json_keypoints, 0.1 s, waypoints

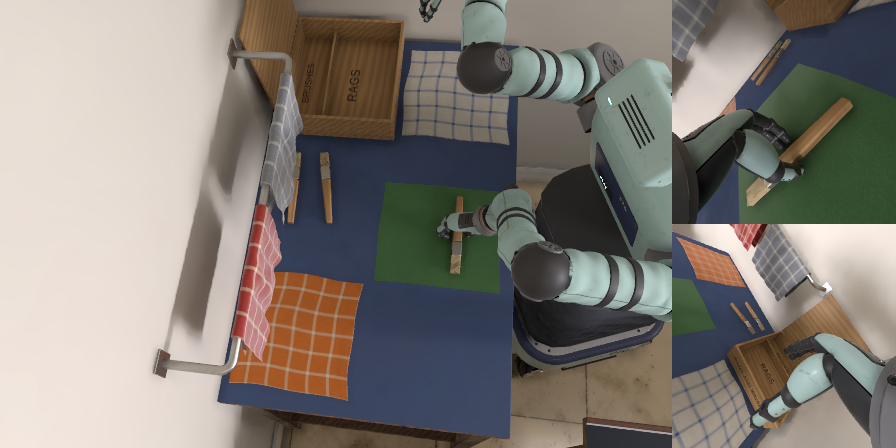R 339 -446 324, 0 1 -100, 100 0 0, 81, tips 13 -10 103, 18 89 104, 3 90 105. L 412 -79 16, 1 0 -100, -93 37 0, 32, tips 13 -17 105, 18 -61 105, 3 -62 106. Base. Camera 686 396 1364, -1 -39 -92, -97 23 -9
{"right": {"points": [339.4, -446.9, 444.0, 289.0, -446.1, 324.1, 389.6, -446.3, 324.0], "thumb": [12.6, -10.4, 103.3], "index": [17.8, 89.0, 104.3], "middle": [3.4, 89.6, 105.3]}, "left": {"points": [411.2, -78.9, 135.8, 387.7, -69.4, 15.6, 435.9, -88.5, 15.9], "thumb": [12.8, -17.1, 104.8], "index": [17.8, -61.4, 105.2], "middle": [3.1, -61.6, 105.6]}, "base": [0.0, 0.0, 0.000]}

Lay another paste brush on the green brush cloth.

{"right": {"points": [338.8, -445.6, 445.1, 288.4, -445.5, 325.1, 388.9, -445.6, 325.0]}, "left": {"points": [411.2, -79.0, 165.8, 387.3, -69.2, 45.6, 436.3, -88.7, 45.9], "thumb": [13.0, -17.2, 104.8], "index": [17.7, -60.8, 105.2], "middle": [3.1, -62.4, 105.6]}}
